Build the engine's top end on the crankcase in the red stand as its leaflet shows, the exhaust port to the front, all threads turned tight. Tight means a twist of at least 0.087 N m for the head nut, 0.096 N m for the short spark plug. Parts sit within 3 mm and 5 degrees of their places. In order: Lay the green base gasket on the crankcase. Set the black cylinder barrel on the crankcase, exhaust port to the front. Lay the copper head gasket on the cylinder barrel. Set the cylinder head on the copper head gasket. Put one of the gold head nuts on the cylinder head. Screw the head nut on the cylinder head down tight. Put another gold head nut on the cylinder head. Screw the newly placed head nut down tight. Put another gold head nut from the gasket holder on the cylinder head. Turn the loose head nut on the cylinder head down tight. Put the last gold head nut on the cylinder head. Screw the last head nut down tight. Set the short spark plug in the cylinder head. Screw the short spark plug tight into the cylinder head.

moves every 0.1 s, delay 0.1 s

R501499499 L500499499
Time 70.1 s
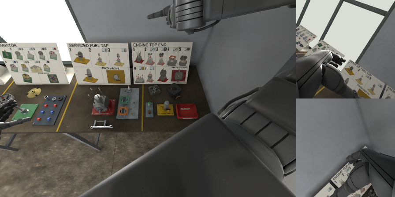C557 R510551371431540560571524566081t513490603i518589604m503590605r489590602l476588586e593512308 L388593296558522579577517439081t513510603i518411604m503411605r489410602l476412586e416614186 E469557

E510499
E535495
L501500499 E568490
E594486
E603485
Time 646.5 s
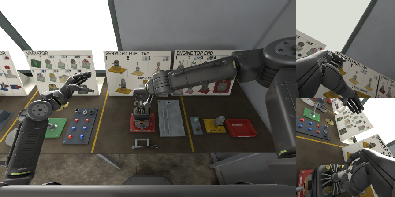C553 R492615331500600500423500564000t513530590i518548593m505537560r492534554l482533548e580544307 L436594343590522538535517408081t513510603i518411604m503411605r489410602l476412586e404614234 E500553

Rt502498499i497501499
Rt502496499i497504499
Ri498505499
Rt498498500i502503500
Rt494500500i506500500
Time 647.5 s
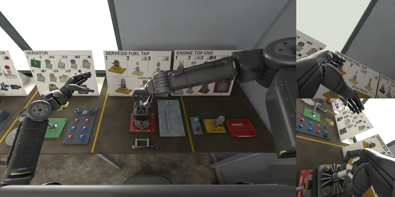C553 R492615331500600500423500564000t505530589i523547592m505537560r492534554l482533548e580544307 L436594343590522538535517408081t513510603i518411604m503411605r489410602l476412586e404614234 E500553

Rt508506498
Ri496494497
hold
Rt507506497
hold
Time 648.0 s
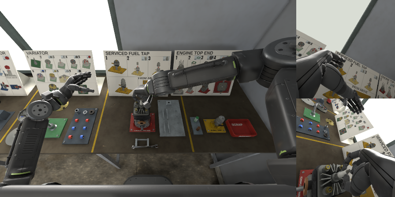C553 R492615331500600500423500564000t509531590i520546592m505537560r492534554l482533548e580544307 L436594343590522538535517408081t513510603i518411604m503411605r489410602l476412586e404614234 E500553

Rt507507496i497493495
hold
hold
Rt506508496
Rt503499499i498500499
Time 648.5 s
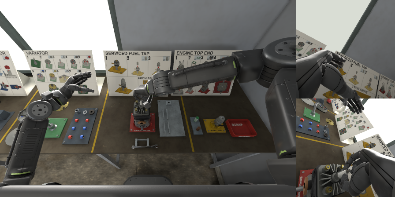C553 R492615331500600500423500564000t513530590i517548593m505537560r492534554l482533548e580544307 L436594343590522538535517408081t513510603i518411604m503411605r489410602l476412586e404614234 E500553

Rt502497499i498503499
Rt501496499i498505499
Rt499497500i500503500
Rt495499500i504501500
Rt492501500i508498500
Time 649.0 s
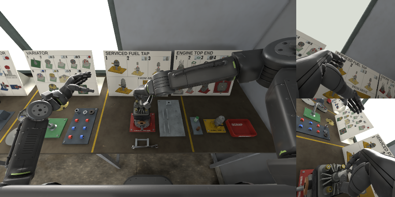C553 R492615331500600500423500564006t513526589i516552592m505537560r492534554l482533548e580544307 L436594343590522538535517408081t513510603i518411604m503411605r489410602l476412586e404614234 E500553

Rt491503500i508497500
Rt494504500i504496500
Rt500506500i499494499
Rt506508498i496491497
Rt507509497i495491496
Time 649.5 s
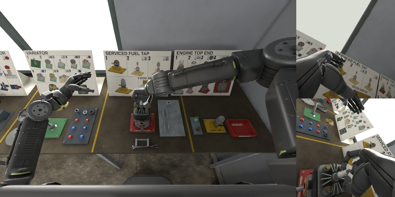C553 R492615331500600500423500564000t507532589i522545591m505537560r492534554l482533548e580544307 L436594343590522538535517408081t513510603i518411604m503411605r489410602l476412586e404614234 E500553

Rt506505498i496494497
Rt507505498
hold
Rt507506497
Rt507507496i497493496
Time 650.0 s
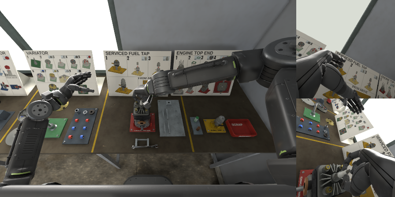C553 R492615331500600500423500564000t510531591i520546592m505537560r492534554l482533548e580544307 L436594343590522538535517408081t513510603i518411604m503411605r489410602l476412586e404614234 E500553

hold
Rt506508495
hold
Rt505508496
Rt502498499i499502499
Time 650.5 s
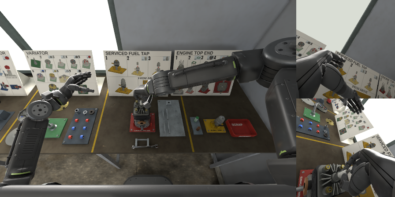C553 R492615331500600500423500564000t514530590i516548593m505537560r492534554l482533548e580544307 L436594343590522538535517408081t513510603i518411604m503411605r489410602l476412586e404614234 E500553

Rt502496499i498505499
hold
Rt497498500i502503500
Rt493500500i507499500
Rt490502500i509497500
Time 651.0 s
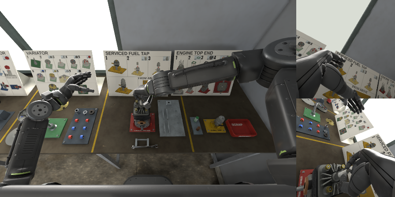C553 R492615331500600500423500564006t512526589i518552592m505537560r492534554l482533548e580544307 L436594343590522538535517408081t513510603i518411604m503411605r489410602l476412586e404614234 E500553

Rt492504500i506496500
Rt498505500i501495499
Rt504507499i497492498
Rt507509498i495490497
Rt507506498i496493497
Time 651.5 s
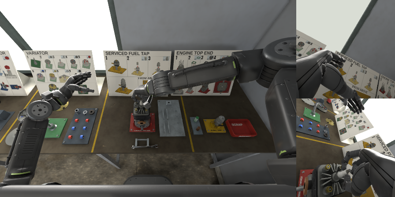C553 R492615331500600500423500564000t508532589i522545591m505537560r492534554l482533548e580544307 L436594343590522538535517408081t513510603i518411604m503411605r489410602l476412586e404614234 E500553

hold
Ri496494496
Rt507506497i495494496
hold
Rt507506496
Rt507507495i499493495
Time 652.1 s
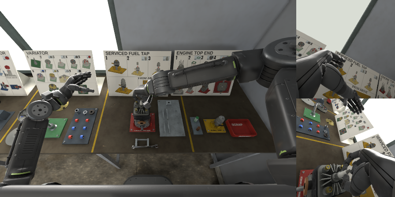C553 R492615331500600500423500564000t510531591i519547593m505537560r492534554l482533548e580544307 L436594343590522538535517408081t513510603i518411604m503411605r489410602l476412586e404614234 E500553

Ri499492495
hold
Rt502499500i499500500
Rt501497500i500503500
Rt501496500i500505500
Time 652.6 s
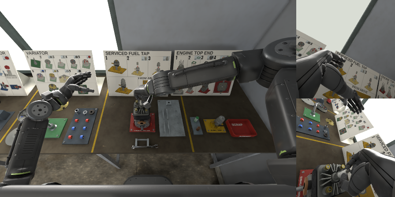C553 R492615331500600500423500564000t515529590i515548592m505537560r492534554l482533548e580544307 L436594343590522538535517408081t513510603i518411604m503411605r489410602l476412586e404614234 E500553

Rt498497500i501504500
Rt494499500i505501500
Rt491501500i508498500
Rt491503500i507496500
Rt495504500i503495499
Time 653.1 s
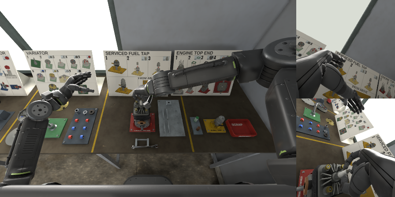C553 R492615331500600500423500564006t510526590i520552592m505537560r492534554l482533548e580544307 L436594343590522538535517408081t513510603i518411604m503411605r489410602l476412586e404614234 E500553

Rt501507499i498493498
Rt506509498i495491497
R501500499t507509497i495491496
Rt507505498i497494497
Ri496494496
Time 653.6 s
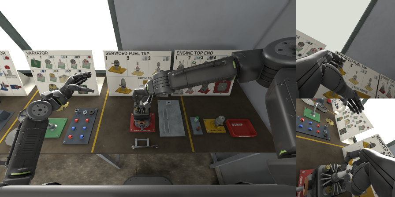C553 R492615331500600500423500564000t507532590i522545592m505537560r492534554l482533548e580544307 L436594343590522538535517408081t513510603i518411604m503411605r489410602l476412586e404614234 E500553

Rt507505497
Rt507506497
Rt507507496
hold
Rt506508496i498493496
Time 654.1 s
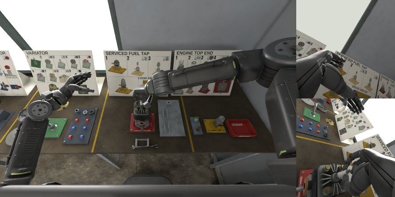C553 R492615331500600500423500564000t511530590i519547592m505537560r492534554l482533548e580544307 L436594343590522538535517408081t513510603i518411604m503411605r489410602l476412586e404614234 E500553

hold
hold
Rt503497499i499502499
Rt503496499i499505499
Rt501496500
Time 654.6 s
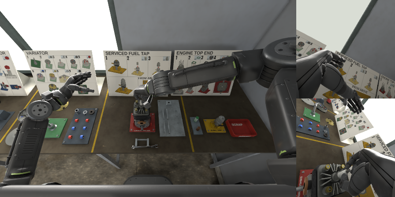C553 R492615331500600500423500564000t514529590i516548592m505537560r492534554l482533548e580544307 L436594343590522538535517408081t513510603i518411604m503411605r489410602l476412586e404614234 E500553

Rt496498500i503502500
Rt492500500i507499500
Rt490503500i508496500
Rt493504500i505496500
Rt499506499i500494499
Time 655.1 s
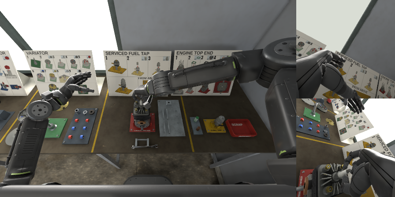C553 R492615331500600500423500564003t507528590i523550592m505537560r492534554l482533548e580544307 L436594343590522538535517408081t513510603i518411604m503411605r489410602l476412586e404614234 E500553

Rt505508498i496492497
Rt507509497i495491496
Rt507505499
Ri496494497
hold
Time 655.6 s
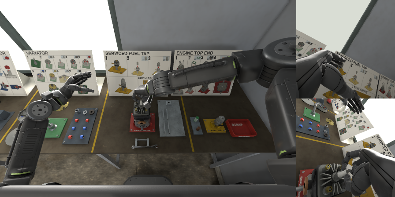C553 R492615331500600500423500564000t507532590i522545592m505537560r492534554l482533548e580544307 L436594343590522538535517408081t513510603i518411604m503411605r489410602l476412586e404614234 E500553

Rt507505497
Rt507506496i497493495
Rt507507496i497493495
Rt507507496
hold
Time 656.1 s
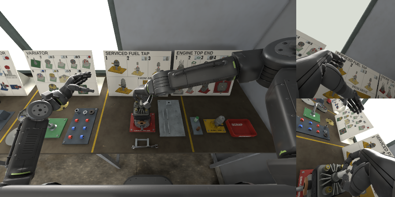C553 R492615331500600500423500564000t511530590i519547592m505537560r492534554l482533548e580544307 L436594343590522538535517408081t513510603i518411604m503411605r489410602l476412586e404614234 E500553

Rt505508496i500492496
Rt502499500i499501500
Rt502497500i498504500
Rt501496499i498505499
Rt498497499i501503499
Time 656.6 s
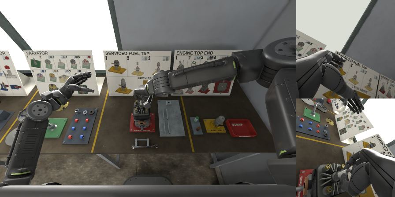C553 R492615331500600500423500564003t515528590i515550592m505537560r492534554l482533548e580544307 L436594343590522538535517408081t513510603i518411604m503411605r489410602l476412586e404614234 E500553

Rt494499500i506500500
Rt491502500i509497500
Rt491503500i507496500
Rt496505500i502495500
Rt502507499i497493498
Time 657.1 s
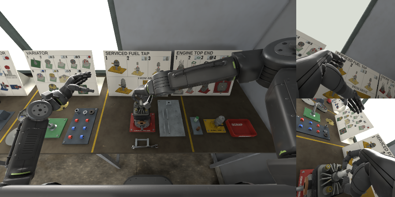C553 R492615331500600500423500564003t507528590i524550592m505537560r492534554l482533548e580544307 L436594343590522538535517408081t513510603i518411604m503411605r489410602l476412586e404614234 E500553

Rt507509498i495491497
Rt508506498
Ri496494497
hold
Rt507506497i496494496
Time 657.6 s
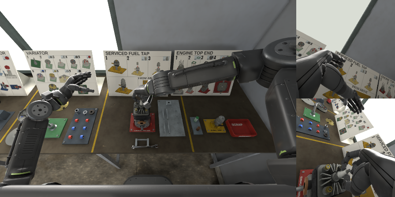C553 R492615331500600500423500564000t508532590i522545592m505537560r492534554l482533548e580544307 L436594343590522538535517408081t513510603i518411604m503411605r489410602l476412586e404614234 E500553

hold
Rt507507496i497493495
hold
Rt506507495
Rt506508496
